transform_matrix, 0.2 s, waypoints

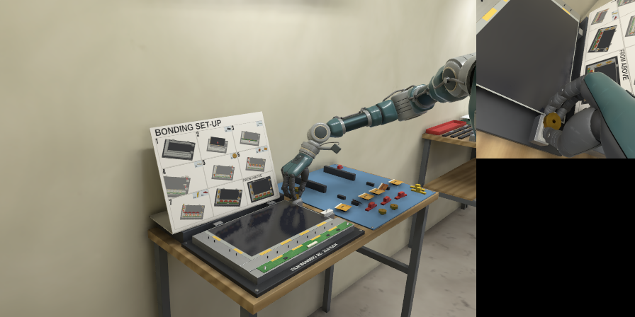R 434 -411 55, -1 0 -100, 86 51 -1, 15, tips 14 32 124, 25 60 125, 6 63 125, -10 43 56, -22 42 51. Base. Camera 693 796 565, -5 -95 -30, -100 5 1
matrix: -0.512 0.859 -0.009 0.434 0.859 0.512 0.005 -0.411 0.009 -0.006 -1.000 0.055; gripper: 0.015; thumb: 0.014 0.032 0.124; index: 0.025 0.060 0.125; middle: 0.006 0.063 0.125; ring: -0.010 0.043 0.056; little: -0.022 0.042 0.051
base: 0.000 0.000 0.000

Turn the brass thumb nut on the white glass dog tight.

matrix: -0.458 0.889 -0.011 0.435 0.889 0.458 -0.002 -0.412 0.003 -0.011 -1.000 0.055; gripper: 0.000; thumb: 0.020 0.067 0.107; index: 0.021 0.041 0.117; middle: 0.006 0.048 0.118; ring: -0.010 0.043 0.055; little: -0.021 0.041 0.051
